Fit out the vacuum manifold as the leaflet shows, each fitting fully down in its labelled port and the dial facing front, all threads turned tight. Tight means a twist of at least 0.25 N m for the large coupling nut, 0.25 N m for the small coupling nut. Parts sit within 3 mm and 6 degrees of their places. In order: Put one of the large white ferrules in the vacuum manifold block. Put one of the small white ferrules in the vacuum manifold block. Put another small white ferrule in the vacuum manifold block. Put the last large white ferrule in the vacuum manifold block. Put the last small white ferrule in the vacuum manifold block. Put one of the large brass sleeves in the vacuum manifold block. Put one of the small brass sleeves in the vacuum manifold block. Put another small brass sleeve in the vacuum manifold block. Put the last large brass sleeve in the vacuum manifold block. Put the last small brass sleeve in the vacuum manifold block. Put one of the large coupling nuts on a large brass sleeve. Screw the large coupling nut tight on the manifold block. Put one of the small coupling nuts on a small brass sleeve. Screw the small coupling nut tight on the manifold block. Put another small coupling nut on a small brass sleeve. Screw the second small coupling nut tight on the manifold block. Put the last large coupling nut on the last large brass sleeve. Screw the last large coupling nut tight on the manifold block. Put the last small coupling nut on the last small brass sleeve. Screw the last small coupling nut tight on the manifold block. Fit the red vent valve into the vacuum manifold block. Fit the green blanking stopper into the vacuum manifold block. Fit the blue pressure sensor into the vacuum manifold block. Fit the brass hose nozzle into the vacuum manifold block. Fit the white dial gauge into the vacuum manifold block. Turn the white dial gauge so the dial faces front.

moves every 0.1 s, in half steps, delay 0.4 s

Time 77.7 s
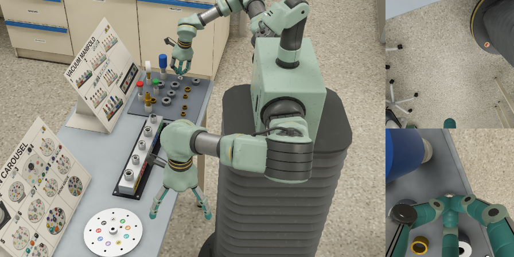C543 R486824695487599508592509539000t500493647i507504647m494505647e557733694 L492758460500600500501500600142t500582647i571459647m429459647e546676422

Ri508504500m492505500
R502498498t500497500i504502500m497501500
hold
Rt500501500
R502500500
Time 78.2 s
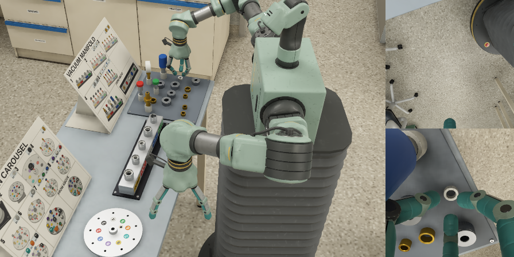C543 R486824694500600500595500531026t500478647i517510647m482512647e551735693 L492758460500600500501500600142t500582647i571459647m429459647e546676422

R502510500m500499500
R504522500t500501500
R504530500
R504530500
R502526500
R502518500
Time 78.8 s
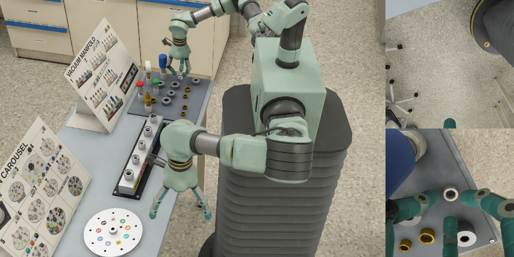C543 R486824694500600500595500531029t500477647i519511647m480512647e551736693 L492758460500600500501500600142t500582647i571459647m429459647e547676422

R502510498
hold
hold
Rt500505500i496498500m504497500
hold
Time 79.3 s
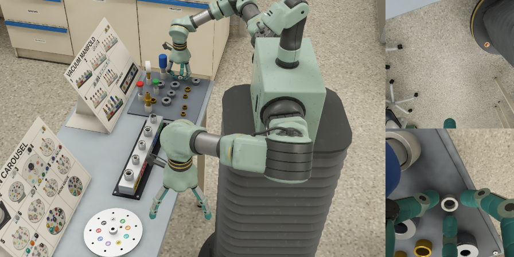C543 R487830694500600500595500531028t500478647i519511647m480512647e549738693 L492758460500600500501500600142t500582647i571459647m429459647e547676422

Rt500505500i496498500m504497500
Rt500502499i498499499m502499499
Rt500504498i495497498m504498498
Rm504498498
hold
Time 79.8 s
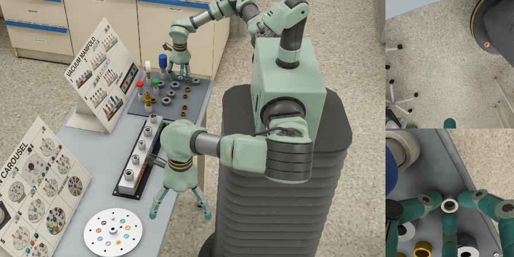C543 R487831694500600500595500531021t500482647i516510647m483509647e549738693 L492758460500600500501500600142t500582647i571459647m429459647e546676422

Rt500502500
hold
hold
R502480498t500502499
R500460496500498500500
R499432490500494500500
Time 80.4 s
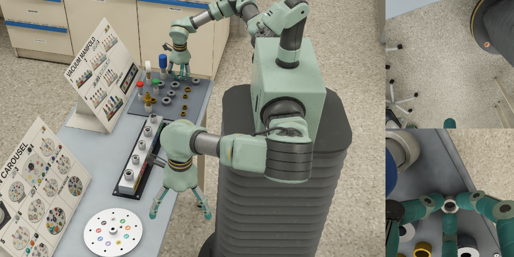C543 R487831694500600500595500531016t500484646i514508646m485508646e549738693 L492758460500600500501500600142t500582647i571459647m429459647e546676422

R496414481500490500500
R494406467500488500500
R488408452500488500500
R484418434500488500500
R478430419500486500500
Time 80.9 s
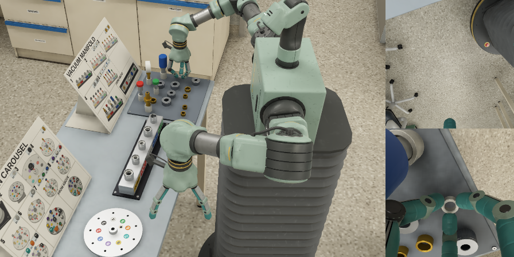C543 R487828694500600500595500532016t500484646i514508646m485508646e550736693 L492758460500600500501500600142t500582647i571459647m429459647e546676422

R474444400500486500500
R469456387500484500500e449504492
R467468373500484500500e431504486
R464478365500484500500
R463486358500482500500
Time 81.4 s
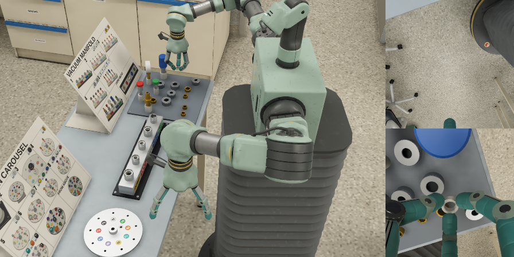C543 R484811686500600500592500539016t500484646i514508646m485508646e552733694 L492758460500600500501500600142t500582647i571459647m429459647e546676422

R461492356500482500500
R461496354500482500500
R462498352498482500500
R462498352498482500500
R461500354498482500500
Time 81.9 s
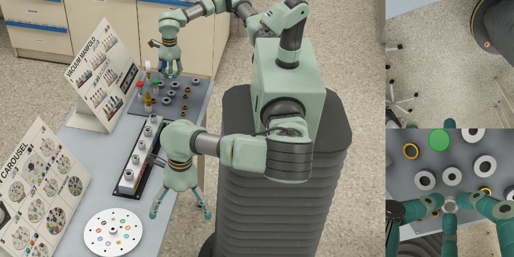C543 R476804660500600500587500550016t500484646i514508646m485508646e539734691 L492758460500600500501500600142t500582647i571459647m429459647e547676422

R463502360500484500500
R467504373500484500500
R474508400500488500500
R482510429500490502500
R491508459
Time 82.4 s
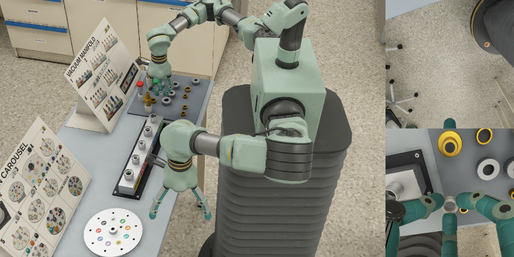C543 R468804631500600500580500560016t500484646i514508646m485508646e518738681 L492758460500600500501500600142t500582647i571459647m429459647e547676422

hold
hold
hold
hold
hold
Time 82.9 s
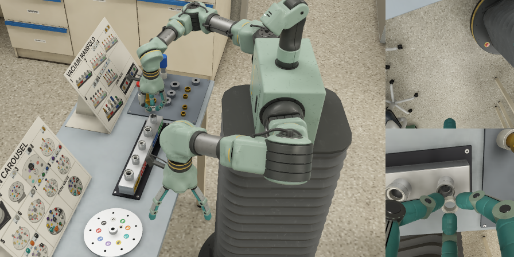C543 R462806612500600500575500567016t500484646i514508646m485508646e503741670 L492758459500600500501500600142t500582647i571459647m429459647e547676422

hold
hold
R504500502
hold
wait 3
R502506500
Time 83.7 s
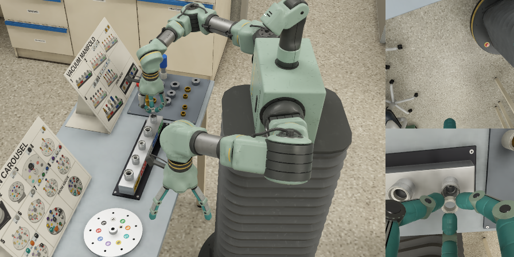C543 R462806611499600500574500567016t500484646i514508646m485508646e502742669 L492758460500600500501500600142t500582647i571459647m429459647e547676422

R502516500
R502522500
R502524500
R502522500
R502518500500500500500
R502514500
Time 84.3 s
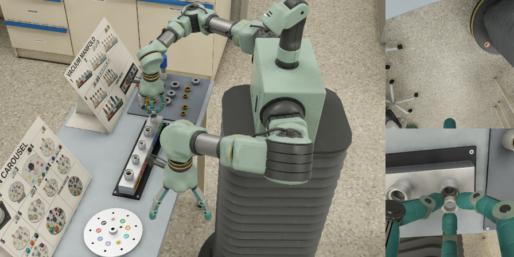C543 R462808611499600500574500567016t500484646i514508646m485508646e503742669 L492758460500600500501500600142t500582647i571459647m429459647e547676422

R502508500
R502506500
hold
hold
hold
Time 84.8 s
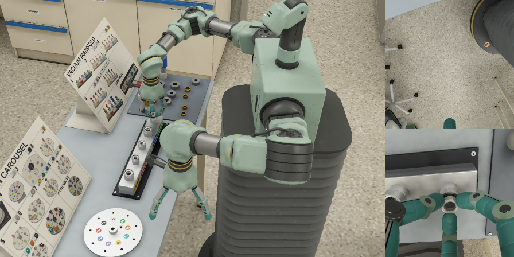C543 R462812611500600500574500567016t500484646i514508646m485508646e503745669 L492758460500600500501500600142t500582647i571459647m429459647e547676422

hold
Rt500501500i498499500m501499500
Rt500499500i499500500m501500500
Rt500498500i501501500m499501500
Rt500497500i503501500m498502500
hold
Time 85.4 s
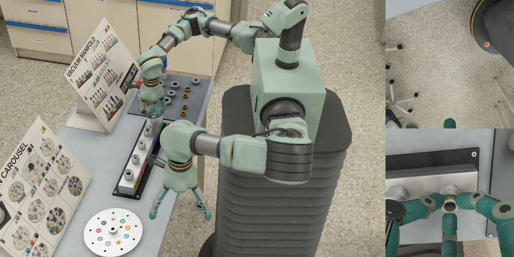C543 R462813611500600500574500567016t500484646i514508646m485508646e503745669 L492758460500600500501500600142t500582647i571459647m429459647e547676422

Rt500498500i502501500
Rt500498500i502501500m499500500
Rm499500500
hold
hold
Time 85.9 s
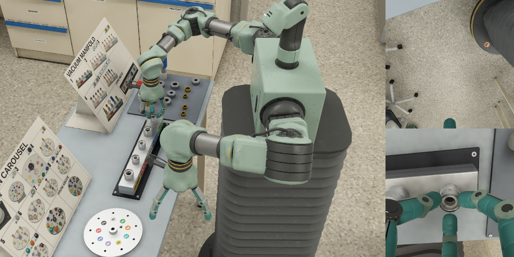C543 R462813611500600500574500567022t500481646i517509646m483510646e503745669 L492758460500600500501500600142t500582647i571459647m429459647e547676422

R504482502
R505466509500502500500t500495500i504502500m495503500
R517462528500506500500i504503500
R530470554500510500500
R548480586500514500500t500498500
R561488612500516500500
R569492627500518500500i501500500
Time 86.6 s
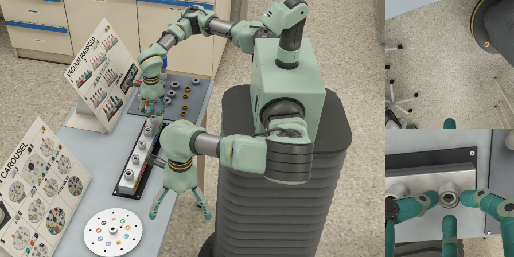C543 R462810612500600500575500566029t500477646i520511646m480511646e503744669 L492758460500600500501500600142t500582647i571459647m429459647e547676422

R572496634500520500500
R572498634500520500500
R572500634500520500500
R572504634500520498500
R570512634500522498500
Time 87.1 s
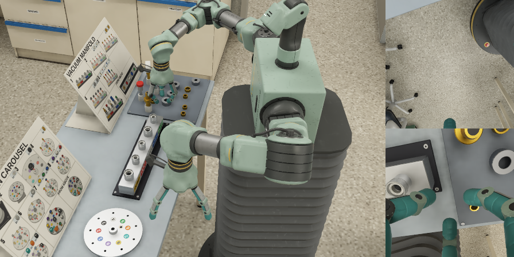C543 R471807628499600500580500560036t500474646i522513646m478513646e517740681 L492758460500600500501500600142t500582647i571459647m429459647e547676422

R567524625500520500500
R563536612500518500500
R551548593502516500500
R540558571502514500500
R525558545502512500500
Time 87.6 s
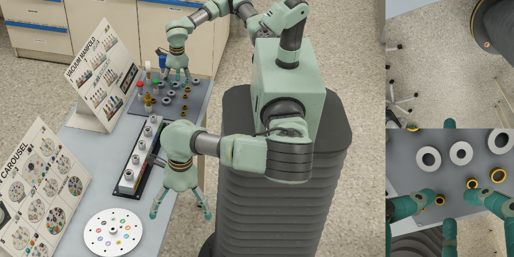C543 R485808654500600500588500548036t500474646i523513647m478513646e543735692 L492758460500600500501500600142t500582647i571459647m429459647e547676422

R515554524500510500500
R509536511
hold
hold
hold
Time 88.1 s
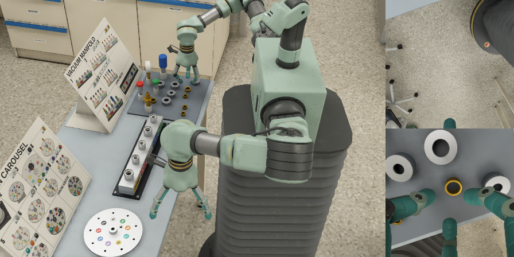C543 R495819673500600500593500537036t500474646i523513647m478513646e556733694 L492758460500600500501500600142t500582647i571459647m429459647e546676422

hold
hold
hold
hold
hold
R500496496
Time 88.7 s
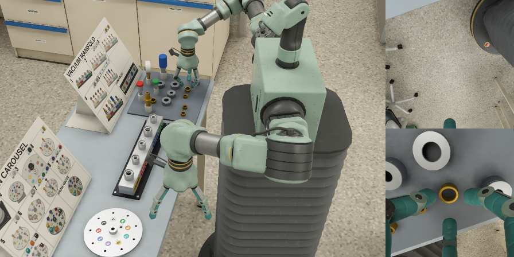C543 R495823674500600500594500535036t500474646i523513647m478513646e556733694 L492758460500600500501500600142t500582647i571459647m429459647e547676422

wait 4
R502512498
R502524498
R502534500
R502534500t500503500i496498500m503498500
R502528500t500504500
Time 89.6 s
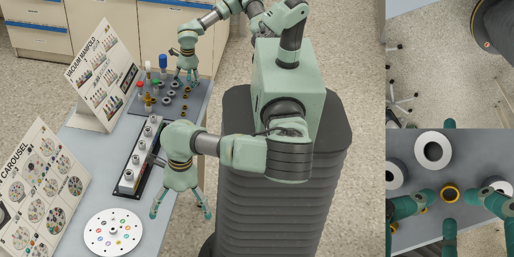C543 R495823673500600500594500535036t500474646i523513647m478513646e555733694 L492758460500600500501500600142t500582647i571459647m429459647e547676422

R502520498t500504500i496498500m503498500
Rt500504500i496498500m504498500
Rt500501500i499499500m501500500
Rt500504499i495497498m505497498
Rt500502500i499499500m502499500
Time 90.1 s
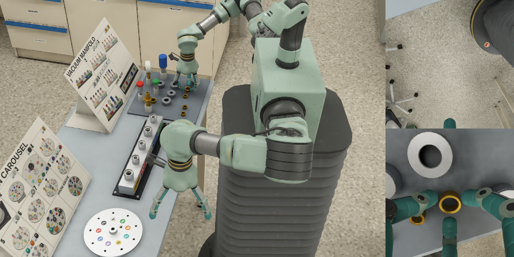C543 R495829673500600500594500535031t500476646i520512647m479512646e553735694 L492758460500600500501500600142t500582647i571459647m429459647e547676422

Rt500502499i497498498m503498499
Rt500504498i493496497m506497498
R502498500
hold
Rt500504499
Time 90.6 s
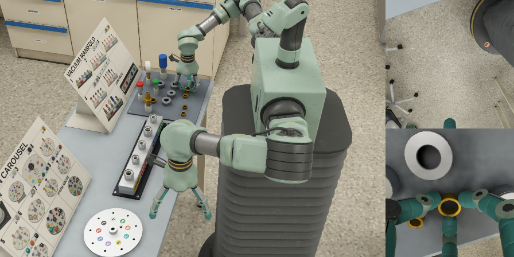C543 R495830673500600500594500535023t500480646i517510646m483510646e553736694 L492758460500600500501500600142t500582647i571459647m429459647e547676422

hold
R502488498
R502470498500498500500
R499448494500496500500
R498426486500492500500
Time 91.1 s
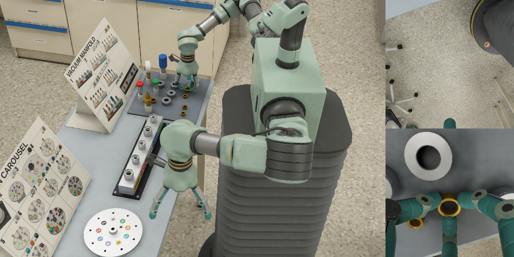C543 R495830673500600500594500535022t500481646i516509646m483510646e553736694 L492758460500600500501500600142t500582647i571459647m429459647e547676422

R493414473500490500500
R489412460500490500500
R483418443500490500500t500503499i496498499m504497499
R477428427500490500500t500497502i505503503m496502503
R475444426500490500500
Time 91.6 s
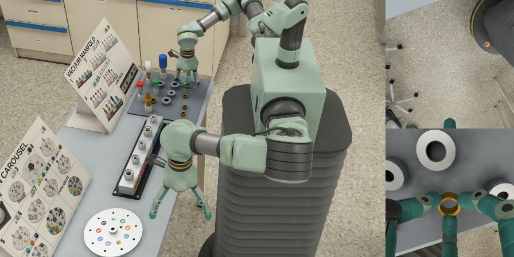C543 R495824673500600500593500537022t500481646i516509646m483510646e555734694 L492758460500600500501500600142t500582647i571459647m429459647e547676422

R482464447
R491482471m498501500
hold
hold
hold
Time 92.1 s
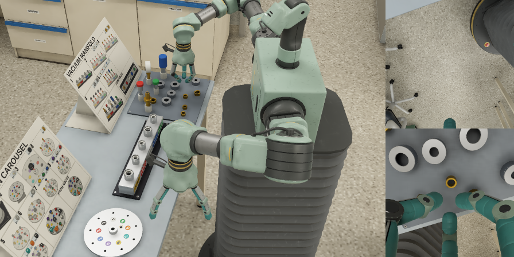C543 R491809662500600500590500543017t500482646i514508646m486508646e552733694 L492758460500600500501500600142t500582647i571459647m429459647e546676422

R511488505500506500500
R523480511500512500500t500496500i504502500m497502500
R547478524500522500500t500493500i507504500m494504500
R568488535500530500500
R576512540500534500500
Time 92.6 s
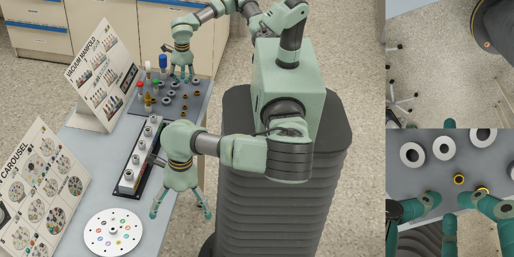C543 R490807659500600500589500545021t500481647i516509647m484509646e549734693 L492758460500600500501500600142t500582647i571459647m429459647e547676422

R570538537500536500500
R553568529500538500500
R536586519500540500500
R519582510500534500500
R510566503500526500500
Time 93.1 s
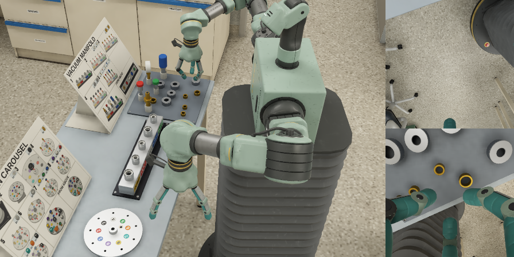C543 R500806664500600500596500529035t500474647i522513647m478513646e559730694 L492758460500600500501500600142t500582647i571459647m429459647e547676422

R506540501
hold
R504506500
hold
hold
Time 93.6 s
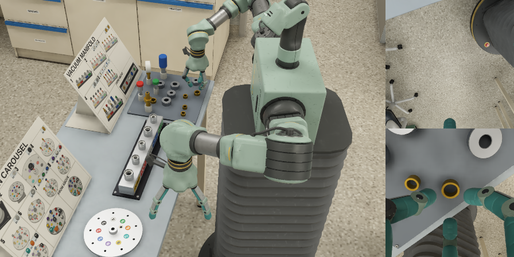C543 R505821667500600500600500507036t500474647i523513647m478513646e562730695 L492758460500600500501500600142t500582647i571459647m429459647e546676422

hold
R500512498
R500524498
R500534498
R502534498t500505500i496498500m503498500
R502528500t500506500m504497500
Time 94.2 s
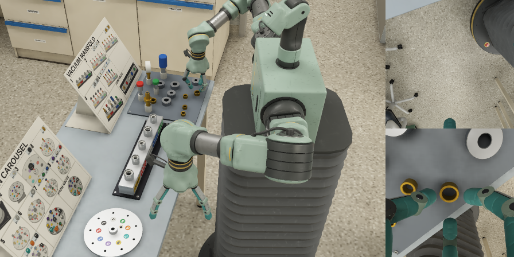C543 R505823667500600500600500505036t500474647i523513647m478513646e561731694 L492758460500600500501500600142t500582647i571459647m429459647e546676422

R502520500t500506500i496498500
Ri496498500m504497500
R502504498t500504498i495497498m504498498
Rt500501500i498499500m502499500
Rt500503499i497498499m503498499
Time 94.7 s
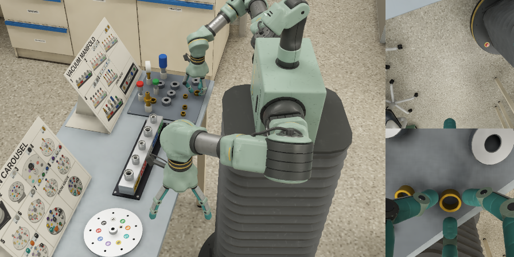C543 R505828667500600500600500505032t500477647i521512647m479513646e559733694 L492758460500600500501500600142t500582647i571459647m429459647e546676422

Rt500506498i493496497m506496497
hold
Rt500504498i495497497m505497498
Ri496498498m504498499
R502494498t500503499m503498499
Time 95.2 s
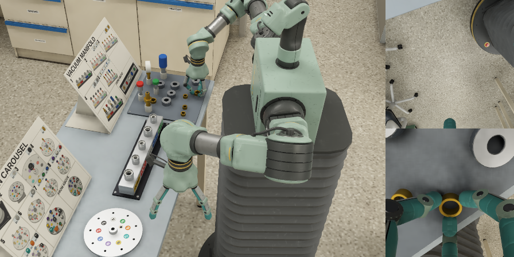C543 R505830667500600500600500505023t500481647i518510647m482510646e558733694 L492758460500600500501500600142t500582647i571459647m429459647e546676422

R502480498500498500500t500504499i495497498m505497498
R500460498500496500500i494497498
R497436492500490500500t500504498
R494420481500486500500i495498498m504497498
R488412468500484500500t500503499i497498499m503498499
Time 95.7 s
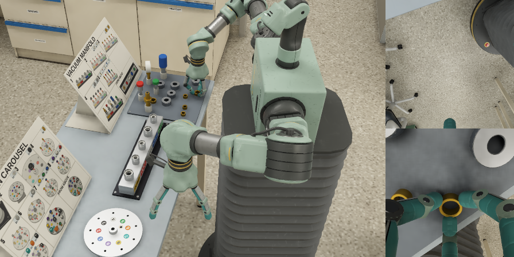C543 R505830667500600500600500505022t500482646i517510646m483510646e558733694 L492758460500600500501500600142t500582647i571459647m429459647e546676422

R483414456500482500500t500502499
R475424439500482500500t500503499i496498498m504498498
R467434421500480500500t500503499i496498498
R459446404500478500500m503498498
R453458391500476500500i497498499m503498499
